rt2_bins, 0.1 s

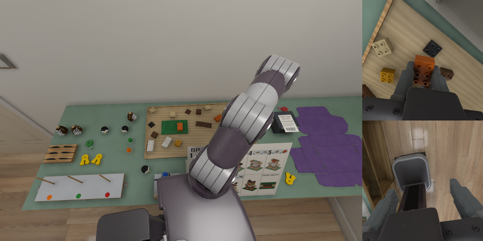R 307 -166 239, 0 0 -100, 0 -100 0, 94. L 324 427 81, 1 1 -100, -94 -34 -2, 31. Base. Head 81 57. Camera -47 70 865, 9 54 -84, 99 -16 0

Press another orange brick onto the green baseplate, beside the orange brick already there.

0 128 128 128 128 128 128 0 111 137 131 128 129 159 199 128 128 128 128 128
